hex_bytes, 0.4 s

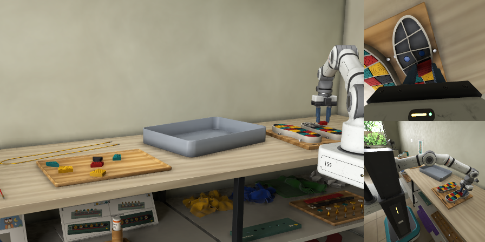R 692 412 2215, 0 100 0, 99 0 14, 38. Base. Camera 492, 0 19 98, 100 -1 0

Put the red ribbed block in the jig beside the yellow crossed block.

8008048157F7800813AFF800800800
